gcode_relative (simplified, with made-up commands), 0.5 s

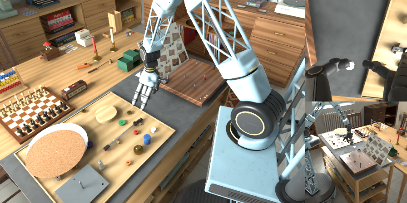R 546 -297 903, 0 0 -100, 26 97 0, 33, tips 0 -30 158, 30 125 157, 0 27 160, -30 124 157. Base. Camera 223 590 1709, 25 -70 -67, -95 -32 -1

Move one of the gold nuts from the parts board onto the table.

G91 G1 X70.5 Y83.8 Z-16.2 A0.0 B0.2 C8.1 S33.5
